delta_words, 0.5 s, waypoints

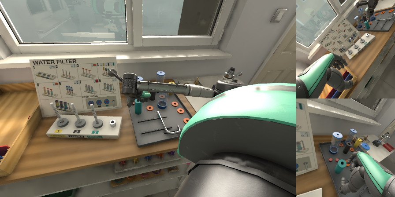R -42 417 473, -21 96 16, 58 -1 81, 31, tips 16 15 108, 16 79 108, 6 44 74, -10 40 66, -21 39 60. L -439 280 130, 1 100 0, -16 0 -99, 50, tips 15 -14 124, 21 -79 125, 4 -79 125, -12 -80 122, -27 -82 109. Base. Head -45 37. Camera 542, 3 64 77, 100 -5 0

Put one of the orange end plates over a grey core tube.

R right 86 down 91 away 64 tipnear 1 cw 3 tipright 1 open 1t500500500i499500500m500500500l500500500 L right 0 open 1t500500500i500500500m500499500l500499500 B500500500
